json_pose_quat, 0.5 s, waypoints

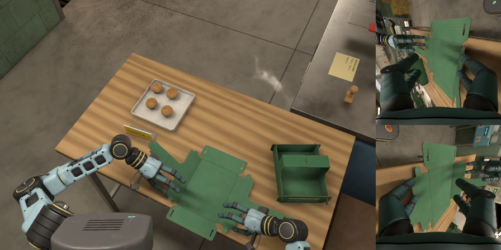R 381 -118 62, -1 80 -59, 0 59 80, 74, tips 19 -51 131, 19 39 131, -19 39 131, -19 -51 131. L 379 94 96, 1 -81 -59, -1 59 -81, 75, tips 19 47 131, 19 -44 132, -19 -44 132, -19 47 131. Base. Camera 40 -179 1159, 46 27 -85, 47 -88 -3
{"right": {"position": [0.381, -0.118, 0.062], "rotation": [0.003, 0.004, -0.893, -0.450], "gripper": 0.074, "thumb": [0.019, -0.051, 0.131], "index": [0.019, 0.039, 0.131], "middle": [-0.019, 0.039, 0.131], "ring": [-0.019, -0.051, 0.131]}, "left": {"position": [0.379, 0.094, 0.096], "rotation": [0.003, -0.005, 0.892, -0.452], "gripper": 0.075, "thumb": [0.019, 0.047, 0.131], "index": [0.019, -0.044, 0.132], "middle": [-0.019, -0.044, 0.132], "ring": [-0.019, 0.047, 0.131]}, "base": [0.000, 0.000, 0.000]}

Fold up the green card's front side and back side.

{"right": {"position": [0.381, -0.103, 0.087], "rotation": [0.003, 0.005, -0.888, -0.460], "gripper": 0.066, "thumb": [0.019, -0.047, 0.131], "index": [0.019, 0.047, 0.132], "middle": [-0.019, 0.047, 0.132], "ring": [-0.019, -0.046, 0.131]}, "left": {"position": [0.379, 0.076, 0.102], "rotation": [0.001, -0.004, 0.886, -0.463], "gripper": 0.077, "thumb": [0.019, 0.046, 0.132], "index": [0.019, -0.047, 0.132], "middle": [-0.019, -0.047, 0.132], "ring": [-0.019, 0.046, 0.132]}}
